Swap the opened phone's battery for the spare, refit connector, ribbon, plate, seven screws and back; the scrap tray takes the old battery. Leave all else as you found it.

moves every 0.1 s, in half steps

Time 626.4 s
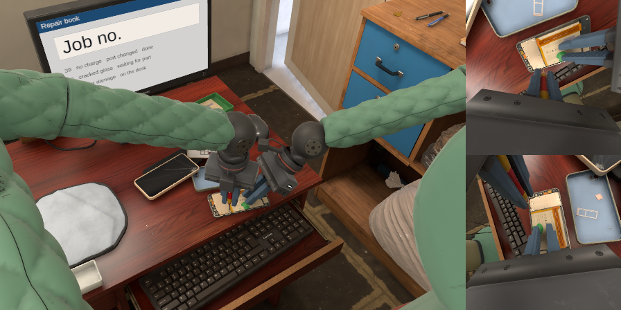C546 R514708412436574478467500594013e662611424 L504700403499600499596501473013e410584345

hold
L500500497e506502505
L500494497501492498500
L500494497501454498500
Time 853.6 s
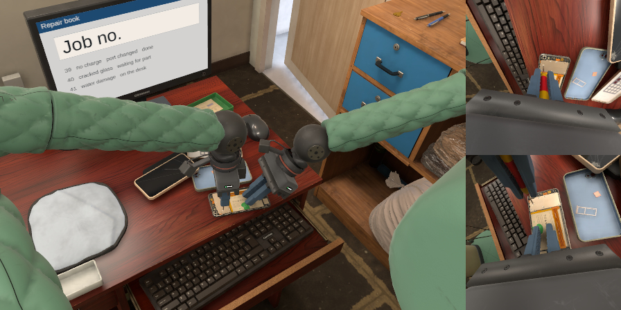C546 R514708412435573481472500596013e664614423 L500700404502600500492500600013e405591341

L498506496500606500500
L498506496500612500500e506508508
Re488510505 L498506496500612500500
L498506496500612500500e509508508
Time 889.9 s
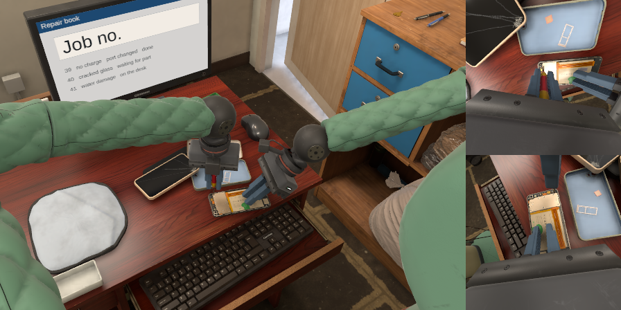C546 R514708412435573482473500596013e663612423 L494700415499600498599500484013e403602340

hold
hold
L500500497500500500500
hold
hold
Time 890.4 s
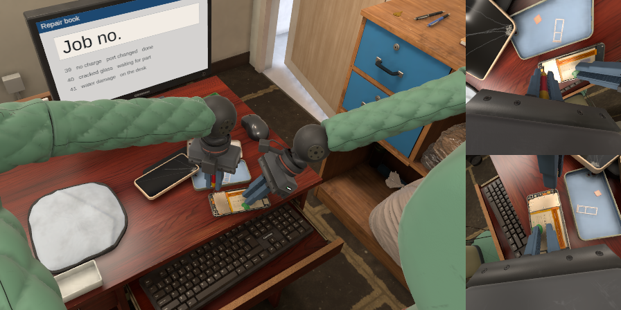C546 R514708412435574482473500596013e663612423 L494700415499600498596500471013e403602340

L500496497
L501494496
L501490496
L500486497
L500488497
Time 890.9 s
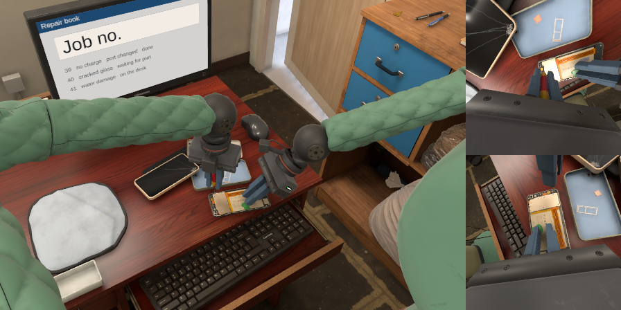C546 R514708412435573482473500596013e663612423 L494699415499600498596500471013e403601340

hold
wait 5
L500500497
L500502497501492498500
L500500497501454498500
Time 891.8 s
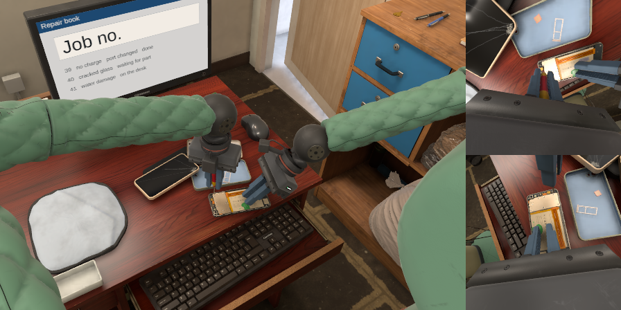C546 R514708412435574482473500596013e663612423 L494699415499600498596500472013e403601339

L500498497500414500500e502516501
L501498498500392500500
L501496498500388500500e505510504
L501496498500386500500
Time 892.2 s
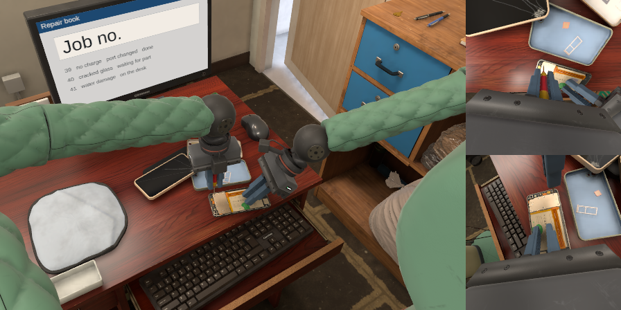C546 R514708412435574482473500596013e663612423 L494699415501600498591500542013e402603339

L500496500500386500500
L500498497500388500500e500516500
Re486504507 L498498499500390500500
L500498500500390500500
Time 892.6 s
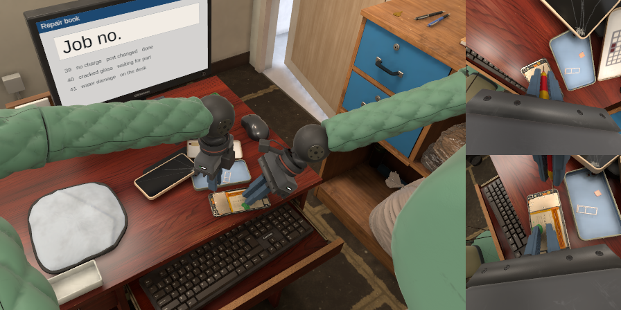C546 R514708412435574482473500596013e663613423 L494699415502600499531500595013e401604338

L500496500500388500500
L500500497500386500500
L498498499500388500500e501522498
L498498499500390500500
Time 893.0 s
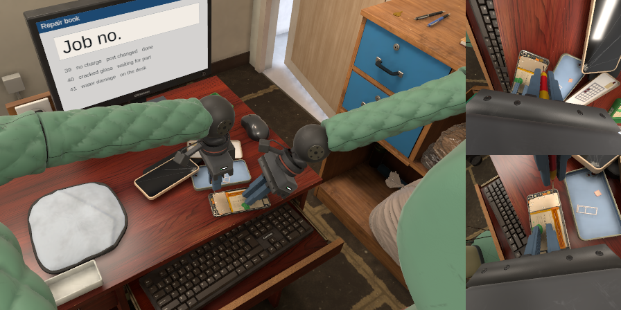C546 R514708412435574482473500596013e663612423 L494699415502600501451500587013e400608337

L498498499500390500500e505514504
L498500499500388500500
L500496500500386500500
L498494499500388500500e504520501
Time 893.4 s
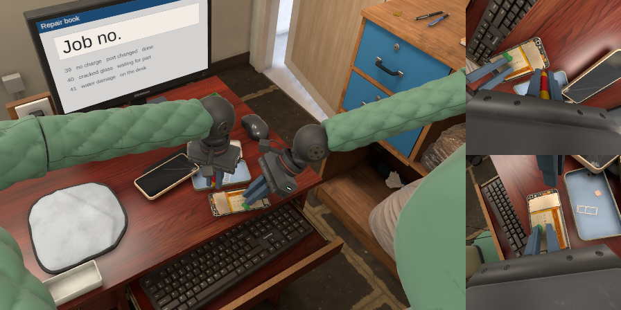C546 R514708412435574482473500596013e663612423 L494699416501600502403500524013e400610336

L498498496500388500500
L497496497500390500500e504520501
L498500496500386500500
L500498497500388500500e504522501
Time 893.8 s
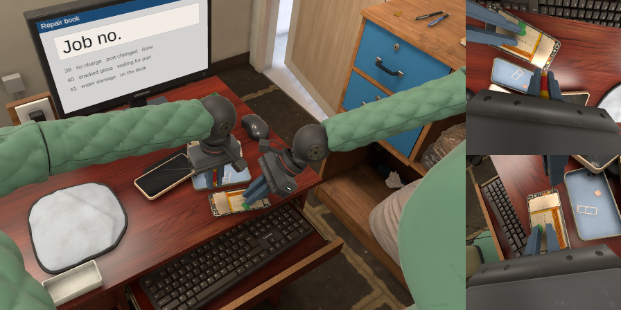C546 R514708412435574482473500596013e663612423 L494699415499600501417500444013e400614336

L500498497501390498500
L498496499501392498500e506520502
L498500496500428500500
L500500497500472500500
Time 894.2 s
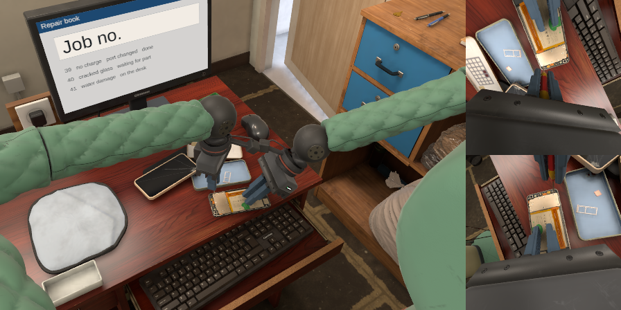C546 R514708412435574482473500596013e663612423 L493699415499600501469500405013e400617335

L500500497
L500500497499500502500
L500500497
L501500498
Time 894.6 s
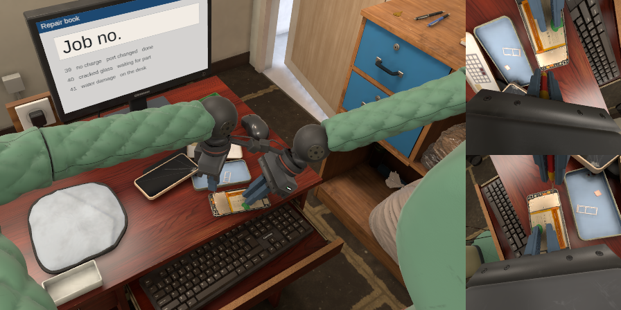C546 R514708412435574482473500596013e663612423 L494700415498600500475499403013e400617336

L498500499502500501500
hold
hold
L498502499500546500500
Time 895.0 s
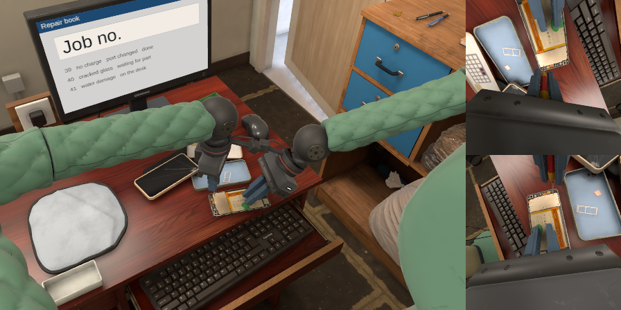C546 R514708412435574482473500596013e663612423 L494700415498600500475500403013e400617336

L498504499500590500500e505490507
L500504500500612500500
L500504500500614500500
L500504500500612500500e506486508
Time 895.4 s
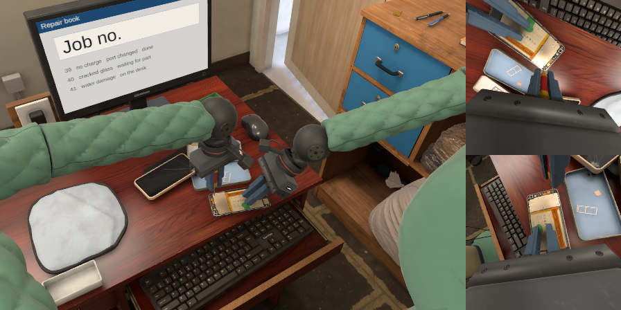C546 R514708412435574482473500596013e663612423 L494700415499600501423500436013e400614336

L500504497500614500500
L500504497502614501500
L500504497502616501500e506490508
L500504497500616500500
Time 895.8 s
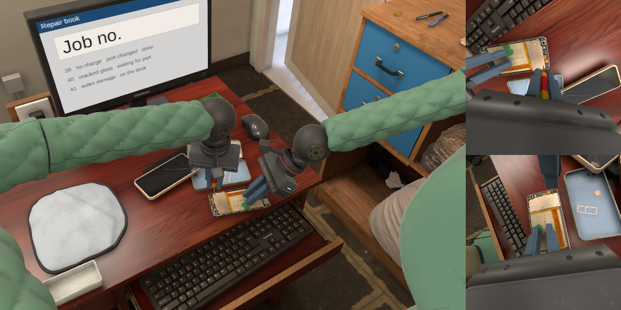C546 R514708412435574482473500596013e663612423 L494700415500600502403500523013e400610337

L500504497500614500500e508494507
L500504497500612500500
L500504497502612501500e509490511
L498504496502616501500
